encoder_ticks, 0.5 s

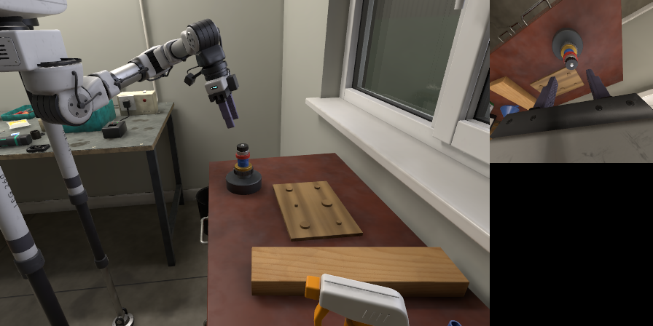R joints -61 99 70 124 86 94 131, 672 -17 218, 28 -1 -96, 27 96 7, 55. Torso joints 602. Base. Camera 616 -787 450, 10 90 -43, 99 -13 -3
1354,3170,2840,3460,3022,3122,3543,55,602,0,0,2048

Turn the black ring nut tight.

1316,3177,2798,3529,3043,3108,3509,55,602,0,0,2048
